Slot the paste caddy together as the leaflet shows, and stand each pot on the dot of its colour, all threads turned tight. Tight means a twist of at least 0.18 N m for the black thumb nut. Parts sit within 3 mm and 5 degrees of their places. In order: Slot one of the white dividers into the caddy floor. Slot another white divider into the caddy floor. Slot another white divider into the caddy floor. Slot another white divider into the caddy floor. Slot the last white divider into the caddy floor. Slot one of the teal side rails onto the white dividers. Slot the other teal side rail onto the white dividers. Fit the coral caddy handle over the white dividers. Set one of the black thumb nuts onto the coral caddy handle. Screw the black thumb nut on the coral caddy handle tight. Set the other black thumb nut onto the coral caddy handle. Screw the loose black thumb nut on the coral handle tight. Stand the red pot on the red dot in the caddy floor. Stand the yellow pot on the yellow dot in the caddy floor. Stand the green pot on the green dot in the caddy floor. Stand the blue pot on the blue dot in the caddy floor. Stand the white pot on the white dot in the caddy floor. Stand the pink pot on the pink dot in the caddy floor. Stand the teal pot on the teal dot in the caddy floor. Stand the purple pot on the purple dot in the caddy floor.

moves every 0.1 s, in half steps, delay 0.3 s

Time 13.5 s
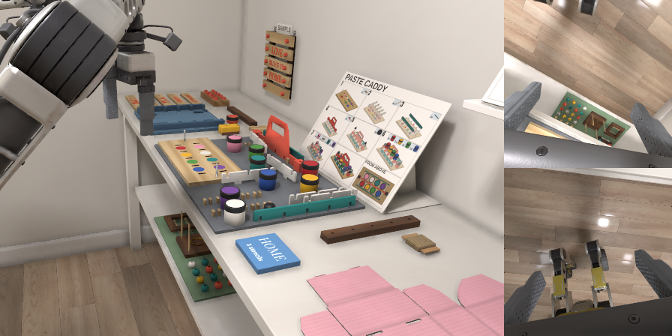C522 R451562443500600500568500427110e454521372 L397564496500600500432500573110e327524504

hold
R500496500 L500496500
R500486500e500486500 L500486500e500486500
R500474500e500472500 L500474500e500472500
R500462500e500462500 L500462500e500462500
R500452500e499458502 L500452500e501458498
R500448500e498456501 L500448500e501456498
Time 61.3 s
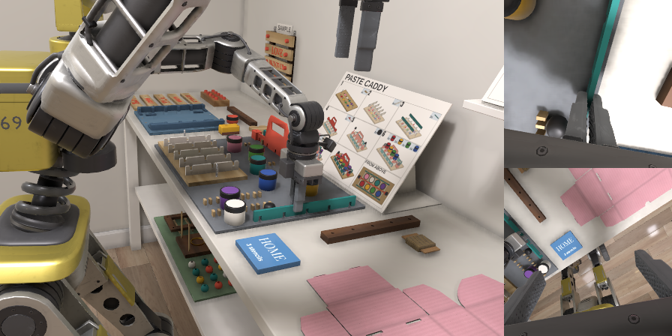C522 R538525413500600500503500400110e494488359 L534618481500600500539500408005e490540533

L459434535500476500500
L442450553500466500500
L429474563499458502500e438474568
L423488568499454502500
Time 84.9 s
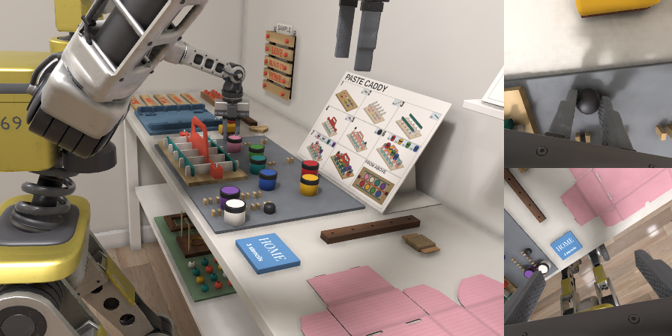C522 R538525413500600500503500400110e493488359 L492620609500600500600500507027e437541569

L494474498
L483450493500502500500
L455442482500506500500
L429450472500510500500
L411462467500512500500
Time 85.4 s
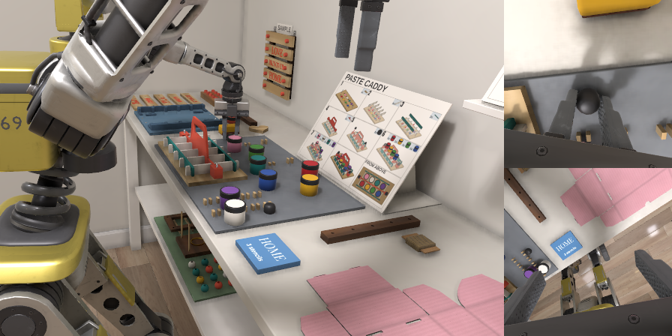C522 R538525413500600500503500400110e493488359 L492619609500600500600500506027e435541569

L406472464498512501500
L406486464498512501500
L408496464499514502500
L423502471499512502500e425532469
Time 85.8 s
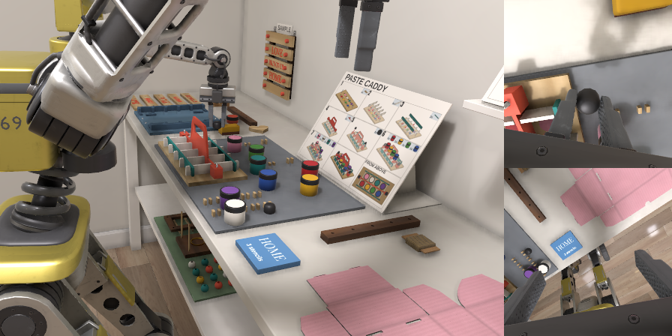C522 R538525413500600500503500400110e493488359 L478608603501600501600499500027e415541569

L444504478500508500500e445528473
L470506490
L490506497
hold
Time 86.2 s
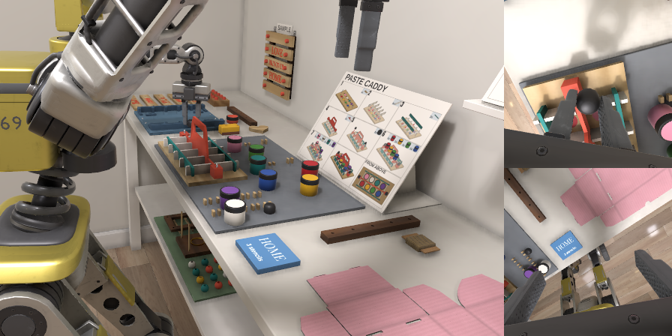C522 R538525413500600500503500400110e493488359 L459606596500600501600500491027e395548563

hold
L500500500
hold
hold
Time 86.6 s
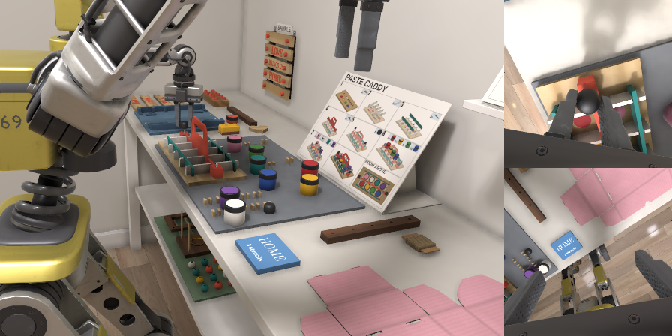C522 R538525413500600500503500400110e493488359 L455607595500600501599500489027e391550561

L500504500
L501508498
L501510498499500502500
L500510500
L500512500
L500512500
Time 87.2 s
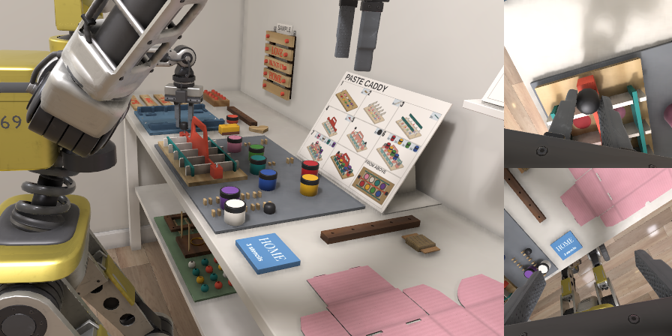C522 R538525413500600500503500400110e493488359 L455608595500600501599500489027e391550561

hold
hold
hold
L500504500498542499500
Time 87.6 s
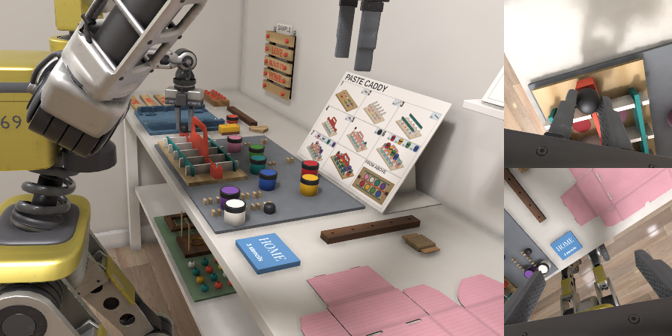C522 R538525413500600500503500400110e493488359 L455610595500600500599500489027e391550562

L500504500498586499500e498500499
L500504500500604500500
L500504500500604500500
L500504500498604499500e500498500
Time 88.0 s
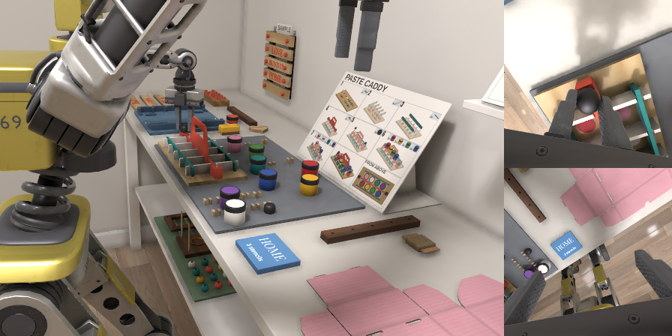C522 R538525412500600500503500400110e493488359 L455610595500600500595500469027e392549562

L500504500500604500500
L500504500500604500500e500500500
L501504498498606499500
L501504498498606499500e502502501
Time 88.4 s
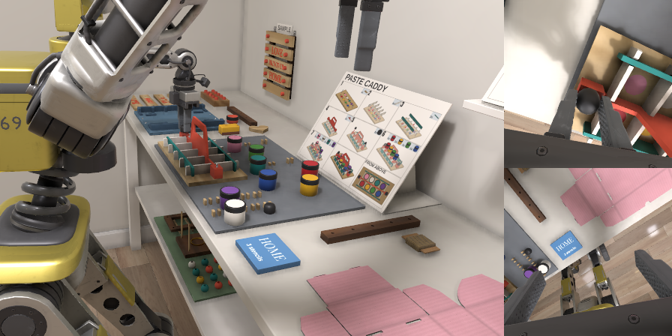C522 R538525413500600500503500400110e493488359 L455610595500600500547500412027e391549562

L501504498500604500500
L501504498500604500500
L501504498498604501500e500500500
L501504498498606501500
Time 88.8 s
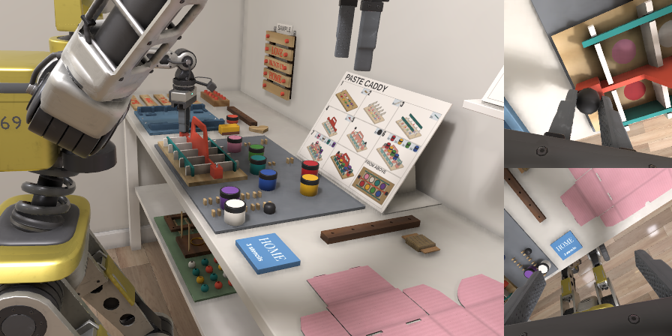C522 R538525413500600500503500400110e493488359 L455610595500600501472501404027e391549562

L501504498500606500500
L501504498500604500500e500498500
L499504498499604502500
L499504498498604501500e500500500
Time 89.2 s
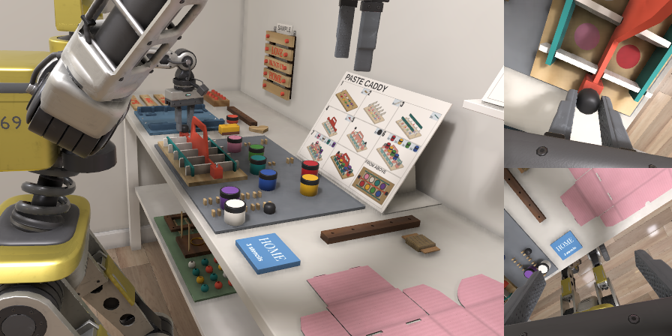C522 R538525413500600500503500400110e493488359 L455610595500600500413500451027e391548562

L499504498498606501500
L499504498499606502500
L499504498499598502500e500500500
L499504498499562502500
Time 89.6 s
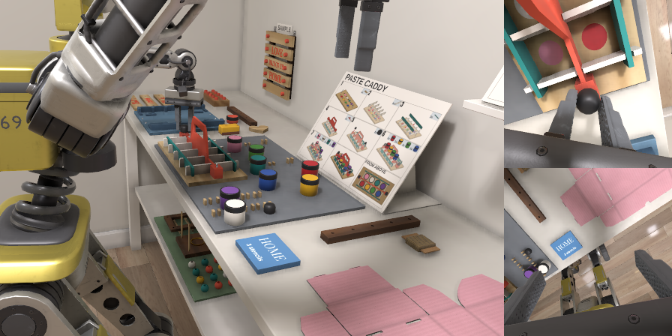C522 R538525413500600500503500400110e493488359 L455610595500600500403500525027e391548562

hold
hold
hold
L499504498499502502510
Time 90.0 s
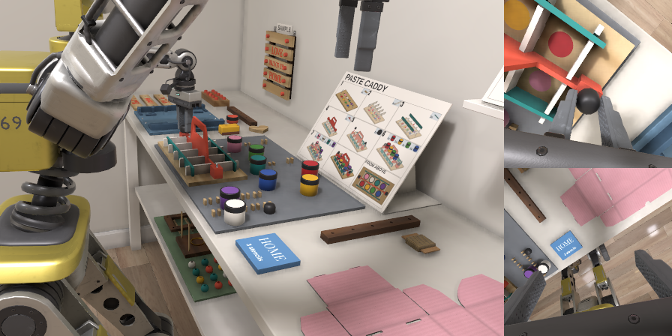C522 R538525413500600500503500400110e493488359 L455610595500600500431500573027e391548562

L499504498499502502507
L500502500500500500500
hold
L500498500500476500500
L500500500500434500500
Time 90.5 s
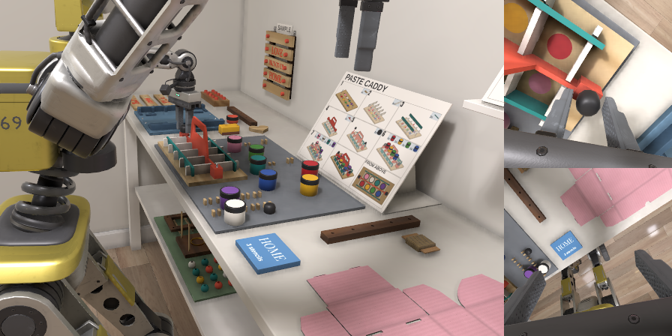C522 R538525413500600500503500400110e493488359 L455610594500600500432500573037e392548562

L500500500500402500500e502504501
L500500500500392500500
L500500500500392500500
L500500500500392500500e500502500
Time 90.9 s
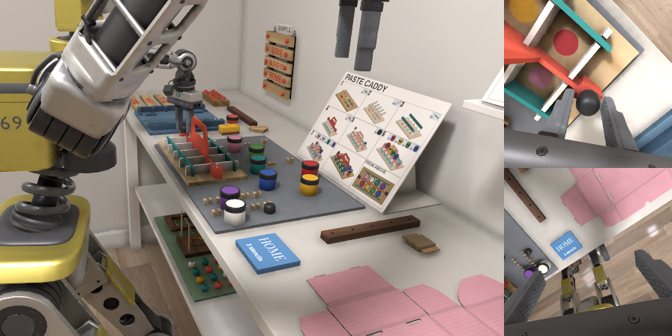C522 R538525413500600500503500400110e493488359 L455610594500600500417500556034e391547562

L500500500500392500500
L500500500500392500500e497508497
L500500500500392500500
L500500500500392500500
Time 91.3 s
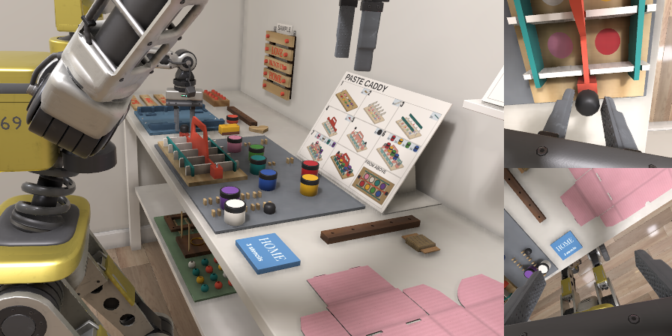C522 R538525413500600500503500400110e493488359 L455610594500600500402500479034e392548562

L500500500500392500500e500502500
L500500500502392501500
L500500500502392501500e497508497
L500500500500392500500
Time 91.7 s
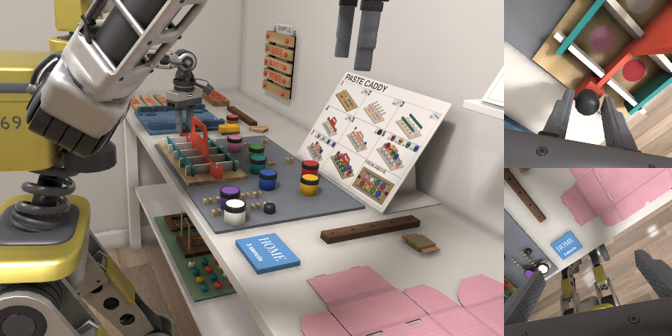C522 R538525413500600500503500400110e493488359 L455610594500600500447500415034e392548562

L500500500501392498500
L500500500500392500500e500500500
L500500500500392500500
L500500500500392500500e502504501
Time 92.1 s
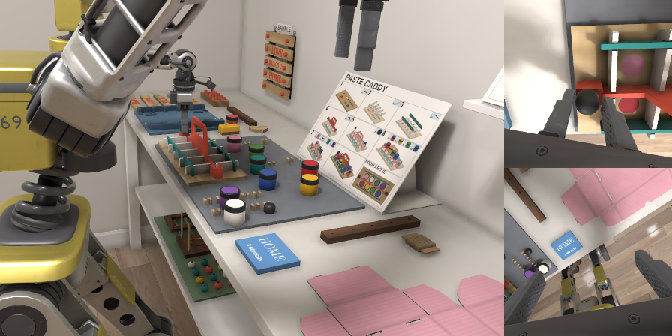C522 R538525413500600500503500400110e493488359 L455610594500600500525500403034e392549562

L500500500500392500500
L500500500500392500500e502504501
L500500500500392500500
L500500500500392500500e497508497
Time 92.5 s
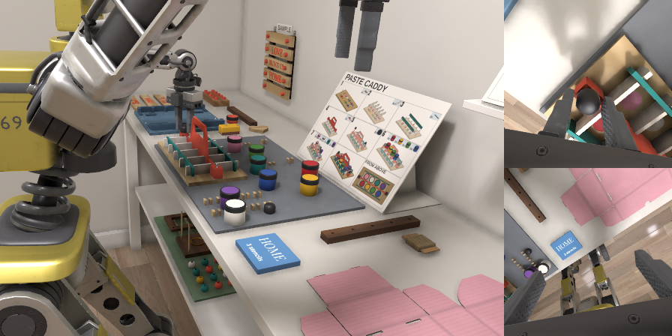C522 R538525413500600500503500400110e493488359 L455610594500600500587500451034e391549562

L500500500500392500500
L500500500500392500500
L500500500500392500500e502504501
L500498500500392500500
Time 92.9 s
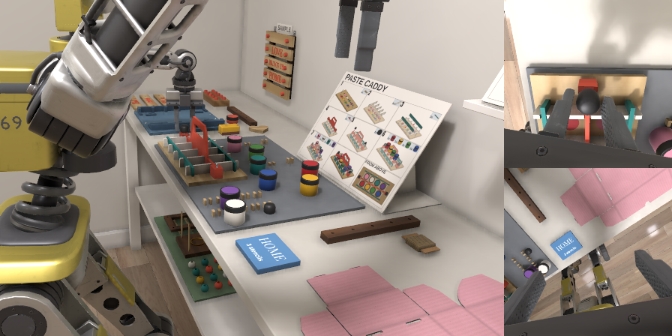C522 R538525413500600500503500400110e493488359 L455610594500600500596500529034e391550561

L500500500500392500500e502504501
L500500500500392500500
L500500500500416500500e502504501
L500500500500458500500
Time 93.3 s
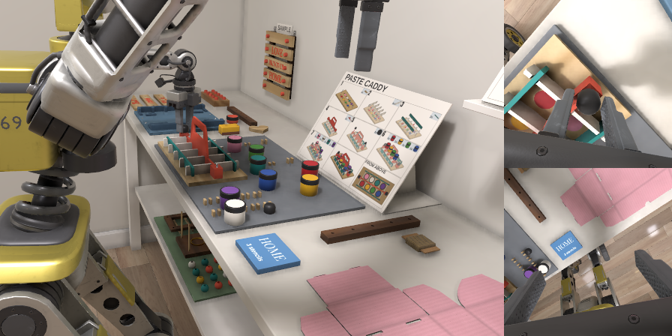C522 R538525413500600500503500400110e493488359 L455610595500600500545500589034e391551561

hold
hold
L500500500500500500466
hold
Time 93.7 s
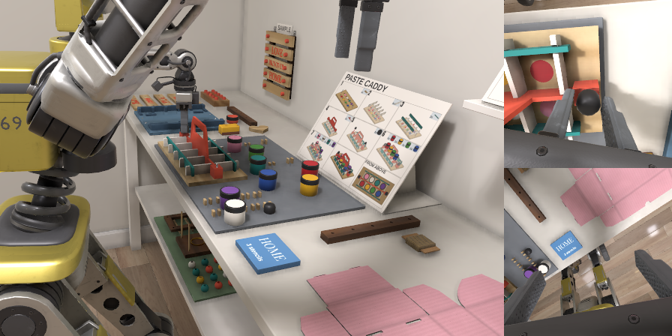C522 R538525413500600500503500400110e493488359 L455610594500600500488500599034e391551561

hold
hold
L500500500500526500500
L500500500500568500500
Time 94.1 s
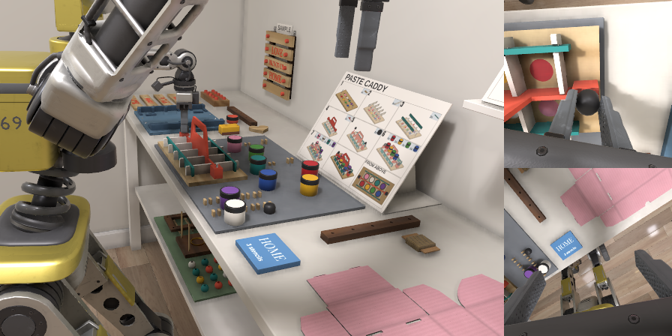C522 R538525413500600500503500400110e493488359 L455610595500600500487500599027e391551561

L500500500500598500500e500498500
L501500498500606500500
L501500498500608500500e500500500
L501500498500608500500
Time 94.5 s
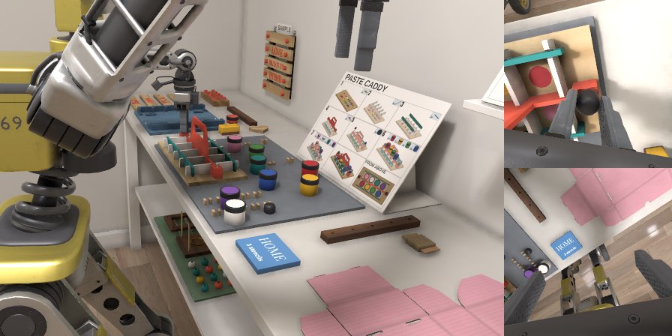C522 R538525413500600500503500400110e493488359 L455610595500600500511500599027e391551561

L501500498500608500500e500500500
L501500498500608500500
L501500498500608500500e500500500
L501500498500608500500
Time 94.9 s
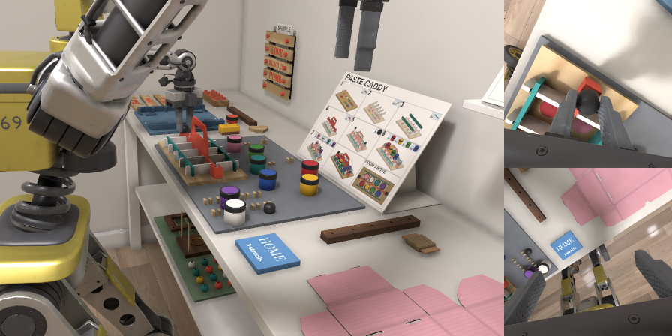C522 R538525413500600500503500400110e493488359 L455610595500600500579500562027e391550561

L499500498500608500500
L499500498500610500500e500500500
L499500498500610500500
L499500498500608500500
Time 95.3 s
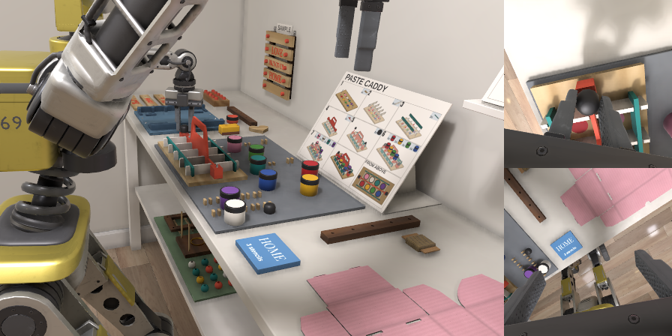C522 R538525413500600500503500400110e493488359 L455610595500600500599500486027e391550562

L499500498499608502500e502502501
L500502500499608502500
L500502500500608500500
L500502500500608500500e498498499
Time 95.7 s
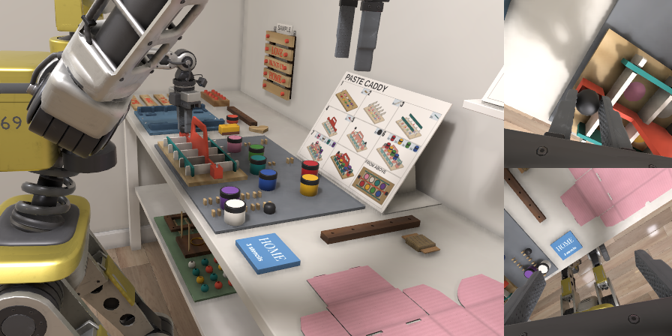C522 R538525413500600500503500400110e493488359 L455610595500600500566500425027e391549562

L500502500500608500500
L500502500500608500500
L500502500500608500500e502502501
L500502500500608500500
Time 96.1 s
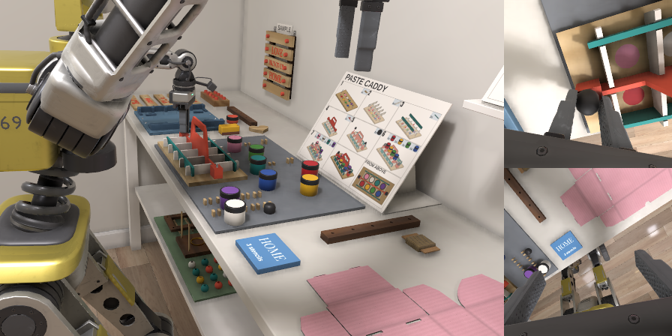C522 R538525413500600500503500400110e493488359 L455610594500600500481500402027e391549562

L500502500500608500500
L500502500500608500500e500498500
L500502500500608500500
L500502500500610500500e500500500
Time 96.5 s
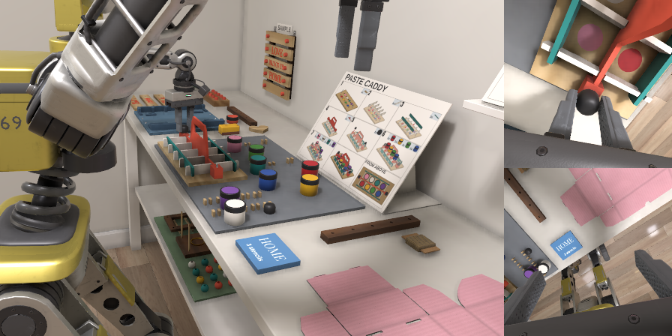C522 R538525413500600500503500400110e493488359 L455610594500600500416500445027e391548562

L500502500500610500500
L500502500500608500500e500500500
L500502500500584500500
L502502501500542500500
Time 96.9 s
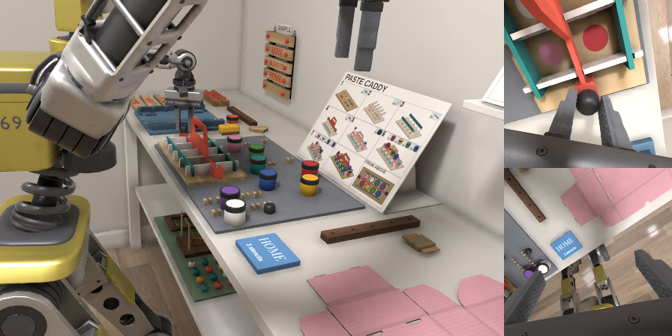C522 R538525413500600500503500400110e493488359 L455610594500600500403500523027e391548562

hold
hold
L500502500500498500510
L500502500500498500507
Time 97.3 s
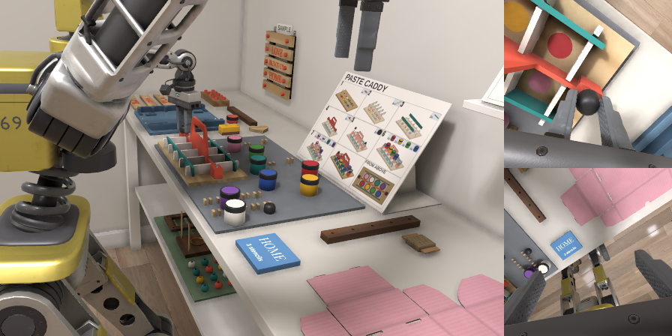C522 R538525413500600500503500400110e493488359 L455610594500600500432500573027e391547562

hold
hold
L502500501500492500500
L502500501500456500500
